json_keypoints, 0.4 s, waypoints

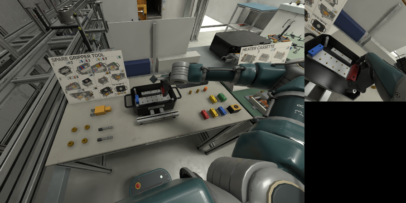R 511 -215 986, 0 1 -100, 100 -8 0, 33, tips 15 13 124, 15 78 125, 6 44 63, -10 42 56, -22 42 51. Base. Head -17 52. Camera 125 -27 1424, 59 -18 -79, -29 -96 0
{"arm": {"points": [510.8, -215.8, 1106.1, 484.9, -213.1, 986.0, 538.0, -217.1, 986.2], "thumb": [15.5, 13.1, 124.3], "index": [15.3, 78.4, 125.4], "middle": [6.1, 44.4, 62.7], "ring": [-10.3, 42.1, 56.5], "little": [-21.8, 41.7, 51.2]}, "base": [0.0, 0.0, 0.000], "head": [-0.295, 0.908]}

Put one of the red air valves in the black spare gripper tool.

{"arm": {"points": [545.9, -104.0, 1092.8, 527.2, -101.7, 972.8, 565.4, -104.5, 972.9], "thumb": [17.0, 32.8, 121.3], "index": [17.1, 58.4, 121.3], "middle": [6.1, 44.4, 62.6], "ring": [-10.0, 41.9, 56.5], "little": [-21.3, 41.3, 51.4]}, "base": [0.0, -0.1, 0.000]}
